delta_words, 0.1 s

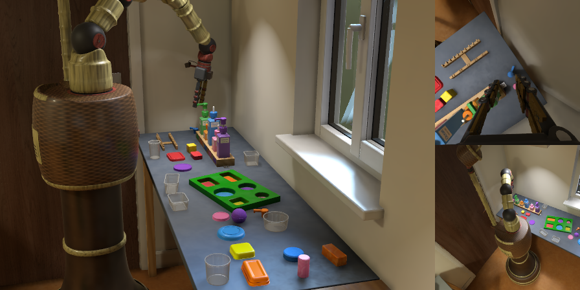R -101 690 2723, -19 98 6, 31 0 95, 41. Camera 1633, 0 32 95, 100 0 0

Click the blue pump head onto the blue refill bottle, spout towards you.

R left 7 down 57 away 13 tipaway 2 cw 10 tipleft 3
